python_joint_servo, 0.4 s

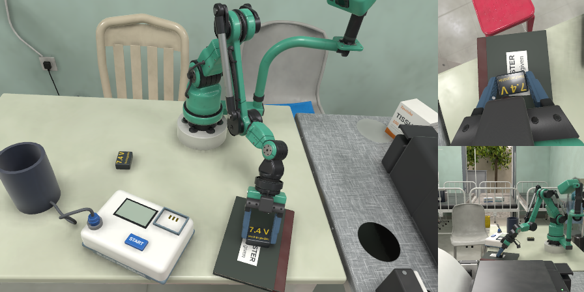R joints -28 36 156 -23 65 45, 361 122 796, 55 -11 -83, -20 -98 0, 49. Camera 736 -16 1377, -74 7 -67, 3 100 7
arm.servo_j([-0.495, 0.622, 2.720, -0.409, 1.128, 0.792])
arm.gripper.move(0.049)

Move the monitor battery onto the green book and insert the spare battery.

arm.servo_j([-0.494, 0.627, 2.724, -0.407, 1.127, 0.792])
arm.gripper.move(0.066)
